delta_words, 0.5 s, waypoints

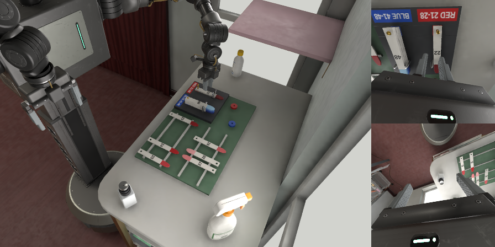R -338 548 488, 0 100 0, 63 0 78, 110. L 125 866 956, 0 100 0, 69 0 73, 27. Base. Camera 952, 2 77 64, 100 -2 0

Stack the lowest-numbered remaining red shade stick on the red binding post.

R right 0 L left 42 near 55 cw 58 B500500500
